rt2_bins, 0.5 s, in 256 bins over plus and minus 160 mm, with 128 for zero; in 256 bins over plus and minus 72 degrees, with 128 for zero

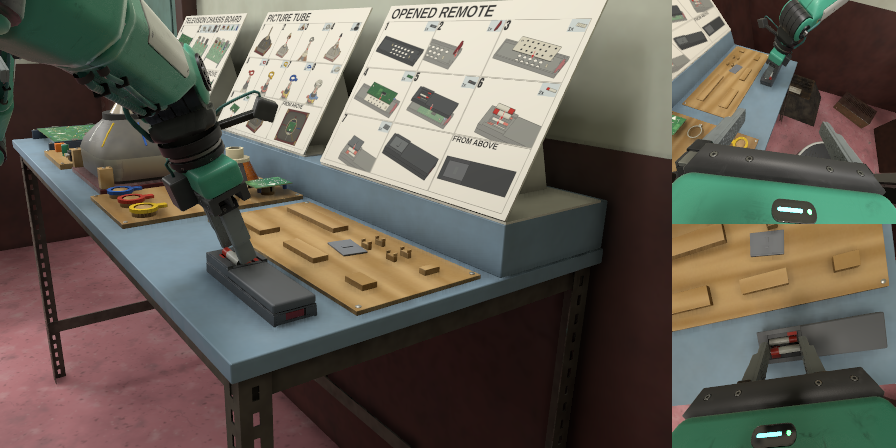R 589 -200 45, 34 11 -93, 13 -99 -6, 44. L 412 81 243, 29 -76 -58, -94 -33 -4, 110. Camera 397 -886 292, 41 86 -30, 90 -43 0

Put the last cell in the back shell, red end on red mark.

0 128 129 126 121 127 128 119 128 128 128 128 128 128 0
